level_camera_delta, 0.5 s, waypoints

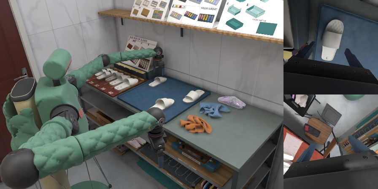R 10 768 797, 0 100 0, -23 0 97, 110. L 93 941 2085, 0 100 0, 70 0 -72, 97. Base. Camera 1043, -4 49 87, 100 8 0

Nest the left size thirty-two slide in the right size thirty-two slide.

R500500500 L502575499500499501500 B500500500
